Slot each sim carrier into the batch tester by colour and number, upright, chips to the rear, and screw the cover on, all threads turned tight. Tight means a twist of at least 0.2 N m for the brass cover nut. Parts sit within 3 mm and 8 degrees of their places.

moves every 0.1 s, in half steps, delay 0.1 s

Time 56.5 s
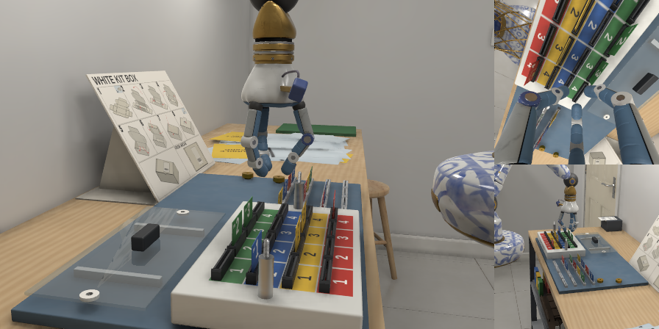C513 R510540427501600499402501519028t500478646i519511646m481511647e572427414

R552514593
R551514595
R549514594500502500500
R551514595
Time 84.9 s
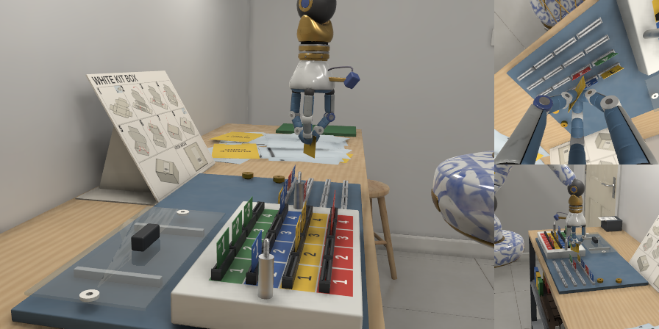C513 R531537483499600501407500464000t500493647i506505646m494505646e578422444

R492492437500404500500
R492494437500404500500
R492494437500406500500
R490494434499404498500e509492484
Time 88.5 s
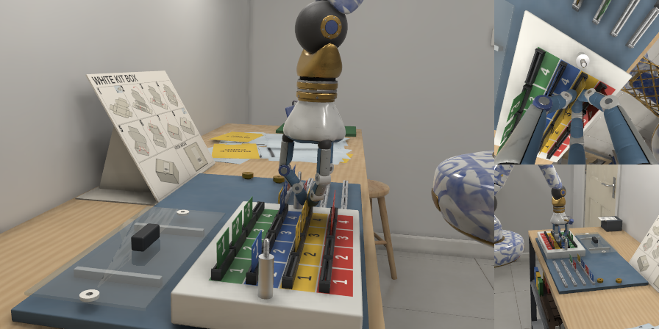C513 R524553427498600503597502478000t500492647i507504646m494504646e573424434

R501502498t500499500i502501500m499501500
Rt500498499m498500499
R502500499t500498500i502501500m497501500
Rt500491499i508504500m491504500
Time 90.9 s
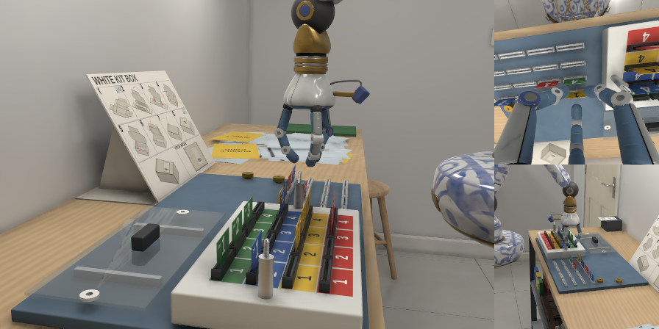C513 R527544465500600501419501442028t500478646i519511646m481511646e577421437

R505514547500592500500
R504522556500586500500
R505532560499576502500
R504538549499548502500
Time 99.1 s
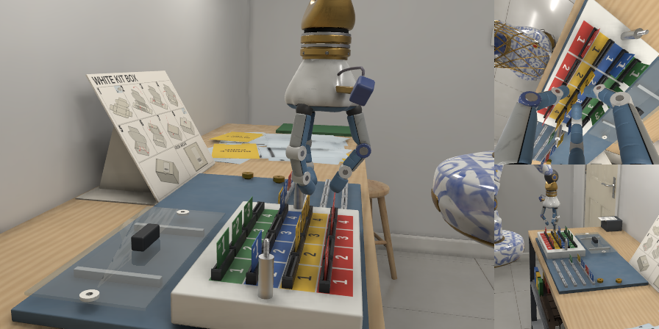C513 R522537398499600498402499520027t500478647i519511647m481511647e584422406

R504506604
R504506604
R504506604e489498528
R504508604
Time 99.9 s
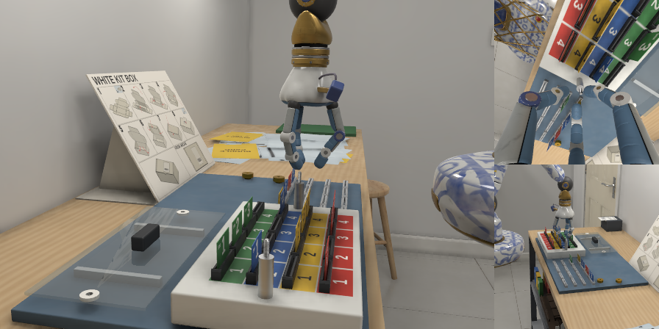C513 R524541445499600499402499521027t500478647i519511647m481511647e579421423

R503536593
R503552574
R502560551
R500550527
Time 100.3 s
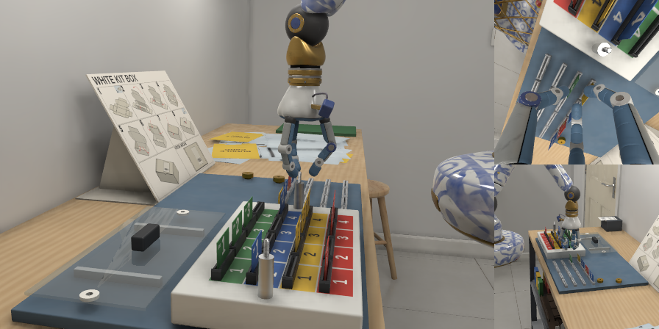C513 R524550463500600500402500521027t500478647i519511647m481511647e570425432

R502532509
R502516501
hold
hold
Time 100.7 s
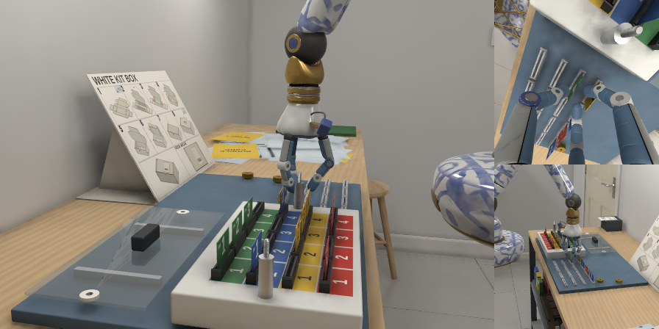C513 R524557466500600500402500521027t500478647i519511647m481511647e565430435

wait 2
R500512500t500505500i495497500m505497500
R500524500501502502500
R498524499t500505500
R501518498500500500500t500505500i495497500m505497500
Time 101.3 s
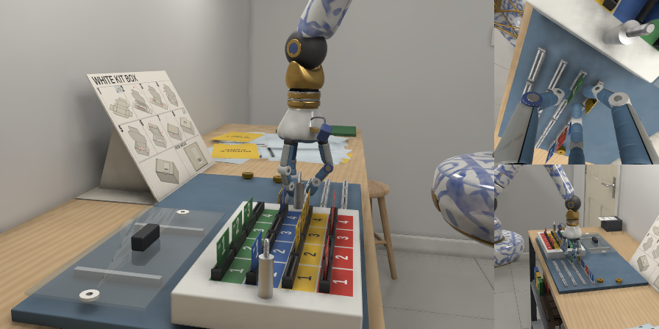C513 R524559466499600501402499521021t500482647i516509647m484509647e563431436

R500510500t500505500i495497500m505497500
Rt500505500i495497500m505497500
Rt500505500i495497500m505497500
R502498501t500505500i495497500m505497500
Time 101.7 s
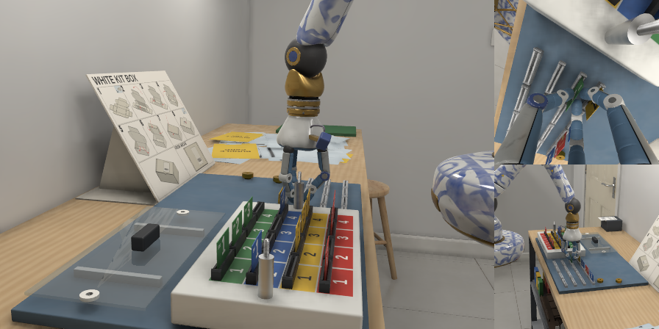C513 R524562466499600501402499521009t500487647i511506647m489506647e562432436

Rt500505500i495497500m505497500
R500498500t500502499i497498498m503498498
R501488498t500506496i492495494m508495494
R499472496t500510493i487492490m512492490
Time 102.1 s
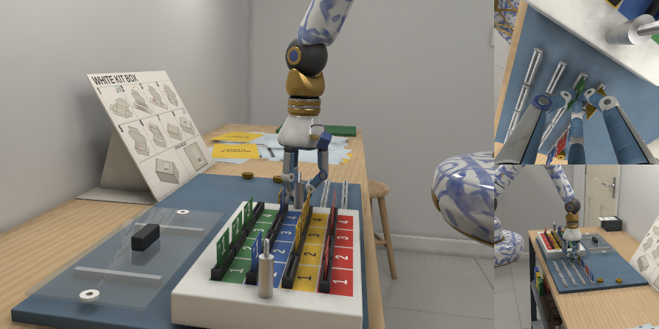C513 R525562466499600501402499521002t500491648i507505648m493505648e562432436

R490454484t500511494i487492491m513492491
R478442468
R466446448i487492492e520484454
R454458430
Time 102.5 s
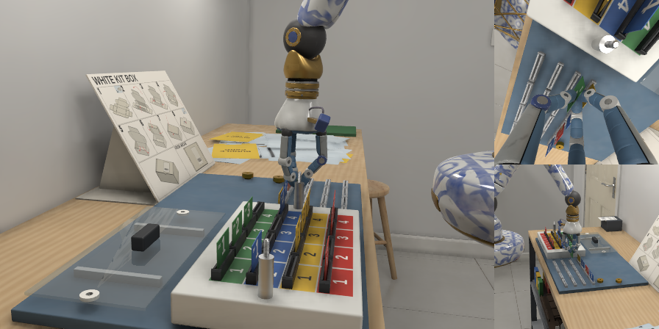C513 R522552462498600501402498521000t500492646i506504646m494504646e567428432

R445474419
R444486416
R446496421
R454502430
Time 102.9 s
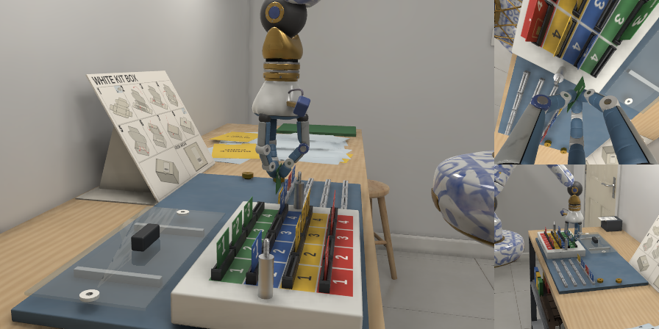C513 R511546444499600501402499521000t500492646i506504646m494504646e568428422

R468508453
R483512474
R493508489
hold
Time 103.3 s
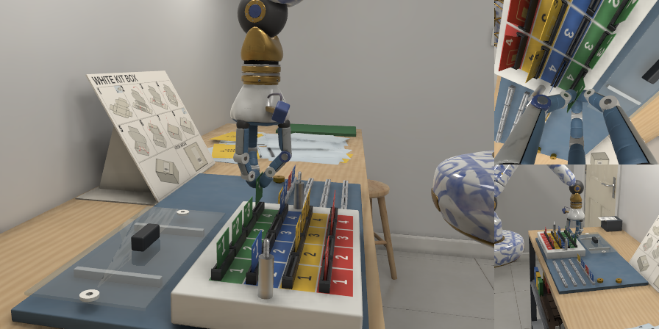C513 R504547433499600501402499521000t500492646i506504646m494504646e564432416

hold
R500498500498500499500
hold
hold
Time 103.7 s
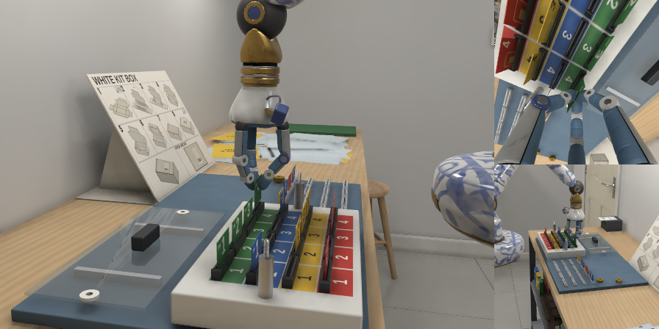C513 R503547433499600500402499521000t500492646i506504646m494504646e564432416

R500506500
R500510500501500498500
R500512500
R498516499
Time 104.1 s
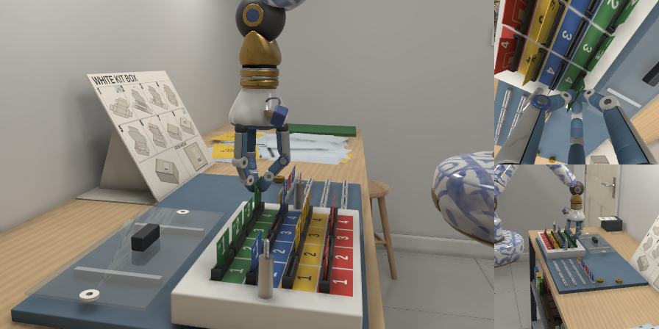C513 R503548433499600500402499521000t500492646i506504646m494504646e563433416

R500518500
R500516500
R500512500
R499510502
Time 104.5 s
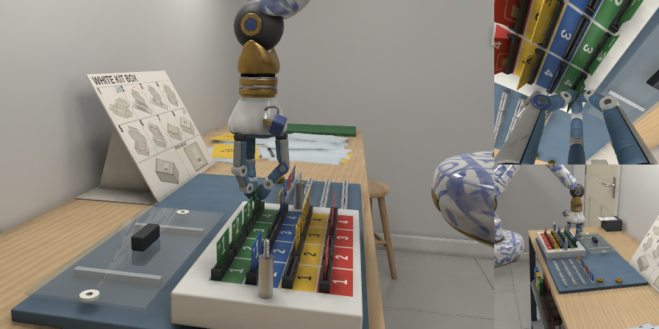C513 R503552433500600500402500521000t500492646i506504646m494504646e561434416

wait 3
R500504500t500505497i494496496m507496496
R500502500t500499500i499500500m501500500
Ri501500500m499500500
Rt500499500i501501500m499501500
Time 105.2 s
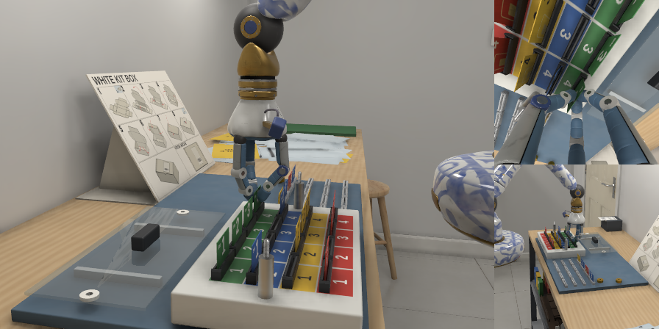C513 R503552433500600500402500521000t500491646i506504646m494504646e561434416

Rt500498500i502501500m498501500
R499500502t500497500i502501500m498501500
R499498502t500491500i508504500m492504500
R499494502t500489500i511506500m490505500
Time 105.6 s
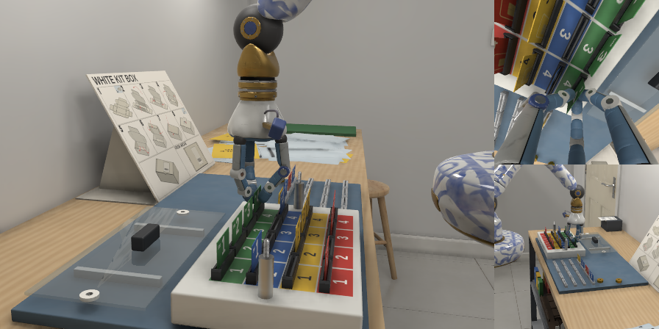C513 R503553433500600500402500521005t500488646i508505646m492505646e561435416

R499484502t500492500m491505500
R501470504
R505452518
R512444537e528474512
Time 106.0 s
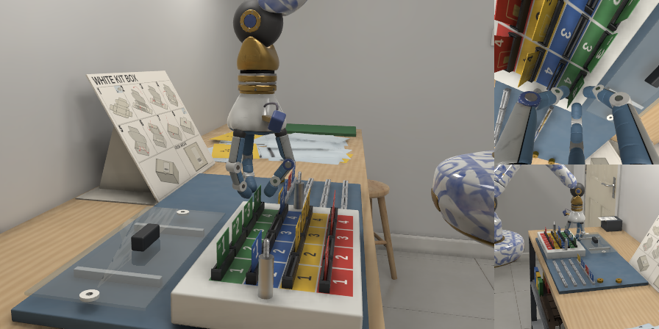C513 R503549433500600500402500521026t500478646i518511646m482510646e563433417

R520460566e520480525
R525484591e507490538
R527504604
R529512605
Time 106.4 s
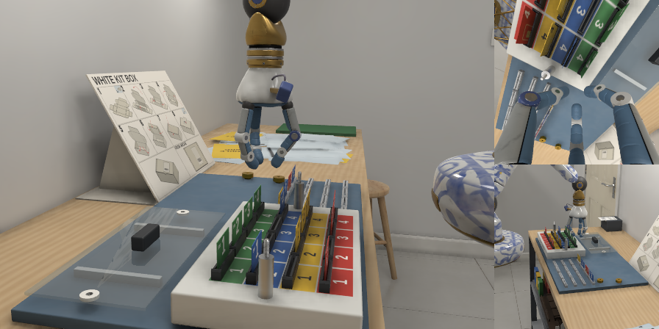C513 R506541444500600500402500521027t500478646i519511647m482511646e567429423

R531516605
R530516607
R529516607
R529514605502500501500
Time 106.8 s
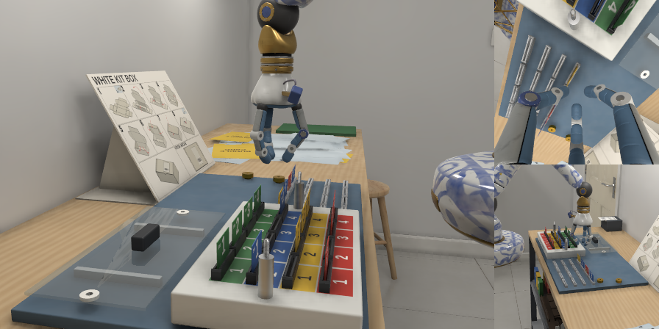C513 R513544471500600500402500521027t500478646i519511647m481511646e565430434

R529514605
R529516605
R530516607e489524557
R531516605e491528558
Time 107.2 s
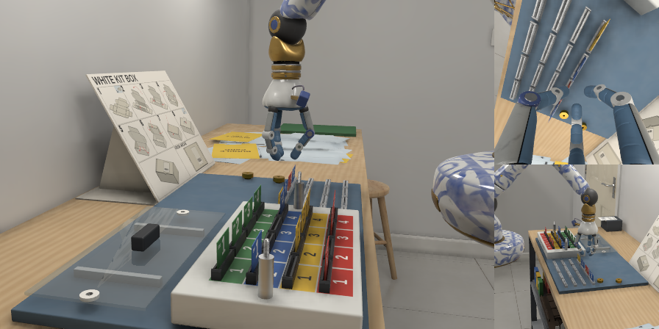C513 R519548495500600500402500521027t500478646i519511647m481511646e562434448

R528524596501500502500e492532560
R521530582
R516530553
R508528523
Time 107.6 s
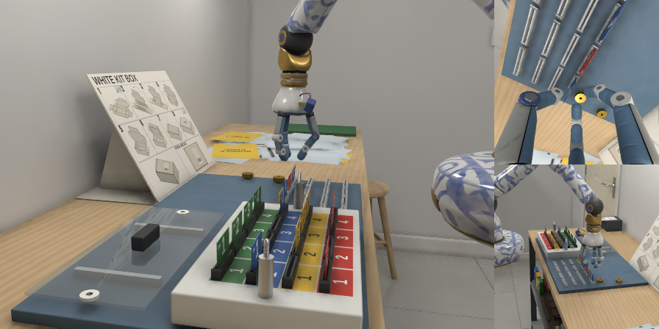C513 R525553516500600500402500521027t500478646i519511647m481511646e560441461

R502516507
hold
hold
hold
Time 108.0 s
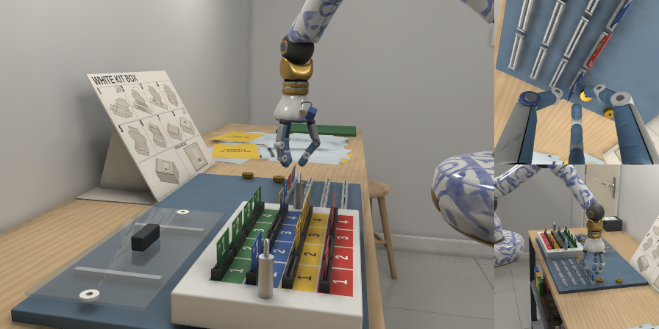C513 R526557519500600501402500521027t500478646i519511647m481511646e559444464

hold
R499512498t500502500i498498500m502499500
R499526498t500504500i496497500m504498500
R500526500t500504500
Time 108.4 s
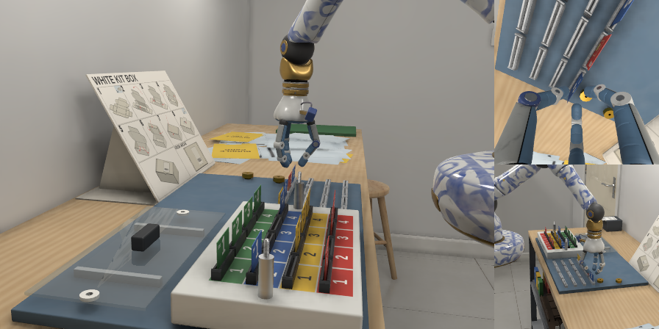C513 R526558519500600501402500521027t500479646i519511647m482511646e559444464

R502518501t500504500i496498500m504498500
Rt500504500i496498500m504498500
R500502500t500504500i496498500m504498500
Rt500504500i496497500m504497500
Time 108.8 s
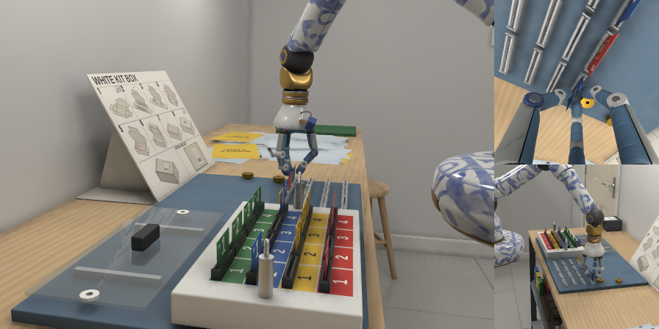C513 R526562519500600501402500521017t500484646i514508647m486508646e558446465

Rt500504500i495497500m504497500
Rt500504500i495497500m504497500
R502498501t500504500i495497500m504498500
R502486501t500504500i495497500m504498500
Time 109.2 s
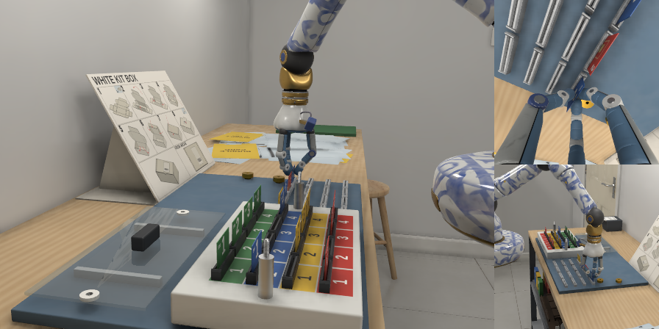C513 R526562519500600501402500521006t500489646i509505647m490505647e558446465

R501470498t500499500i497499500m505497500
R500446494t500502499i497498498m502498499
R498426485t500506496i492495494m507496495
R493420462t500511495i487492491m512493492
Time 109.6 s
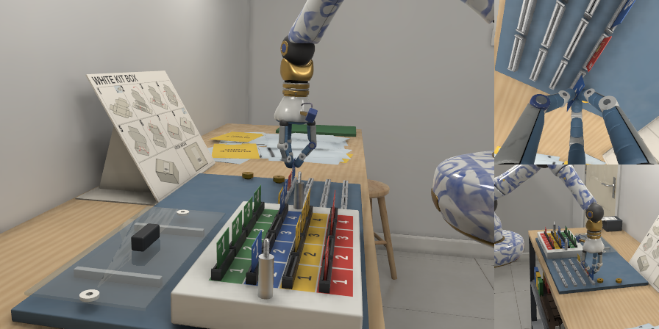C513 R526555518500600501402499521002t500489647i507504648m493504648e560442463

R489426438t500512494i486492490m513493490
R485448416m513493491
R483472403499498498500t500510495
R482490399m512493492e510476438
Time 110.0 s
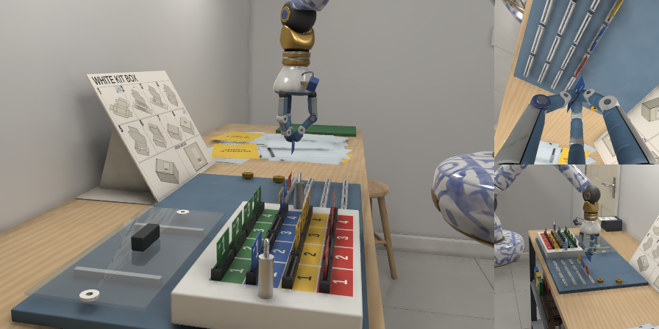C513 R524540505499600501402499521000t500491646i505503646m494504646e566431452

R481498396
R480500394
R482500394
R482500394
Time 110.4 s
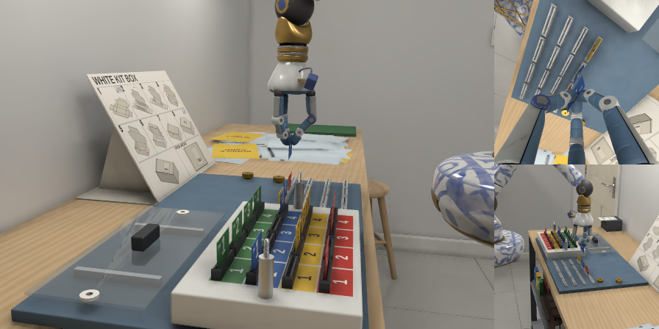C513 R520539482499600501402499520000t500491646i505503646m494503646e569426439

R481500396
R481498396
R482500394
R481500396e506500452
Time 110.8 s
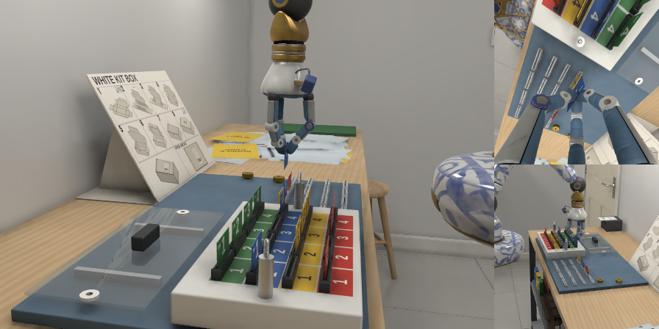C513 R517539462499600501402499520000t500491646i505503646m494503646e572424429

R481500396
R481500396
R481498396
R481498396
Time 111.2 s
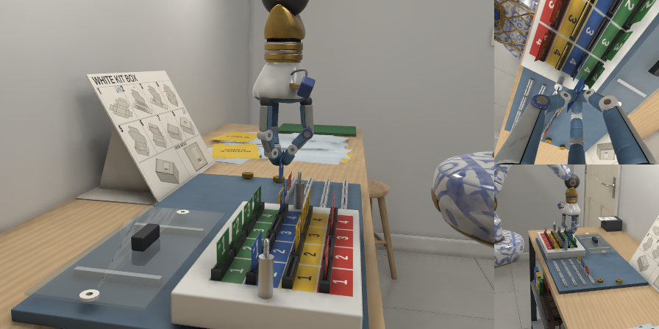C513 R513539438499600501402499520000t500491646i505503646m494503646e574424418

R483502397
R481504396
R480508398
R484524414
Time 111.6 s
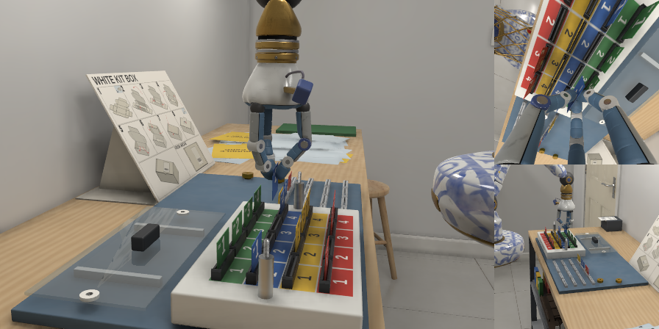C513 R508539412499600501402499520000t500491646i505503646m494503646e574427409

R488538434
R493536460498502501500
R498528485e490516484
R501514498
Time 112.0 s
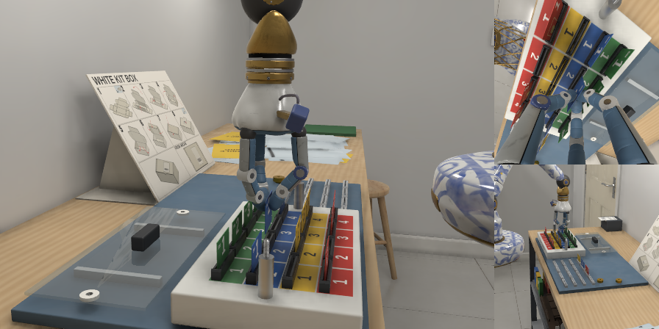C513 R506546397499600500402499521000t500491646i505503646m494503646e570432402

R500504500
hold
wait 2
R499504502
R498510501502502499500
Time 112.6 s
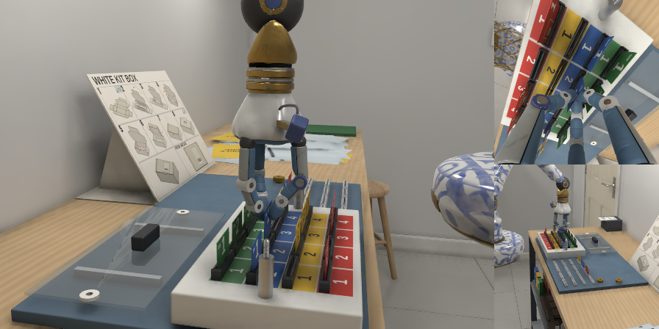C513 R505548396499600500402499521000t500491646i505503646m494503646e569433401

R498514499
R500516500
R502516501
R500518500
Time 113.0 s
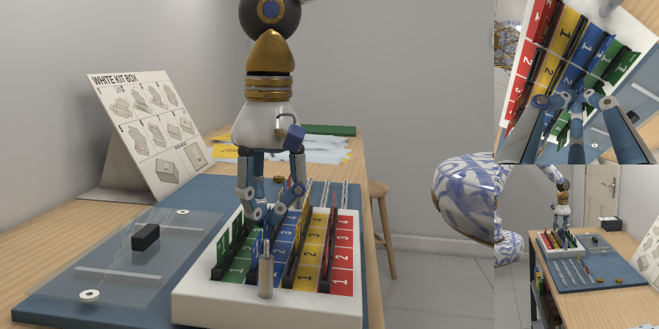C513 R505550396499600501402499522000t500491646i505503646m494503646e568435400

R500514500
R500508500
R502506501
hold
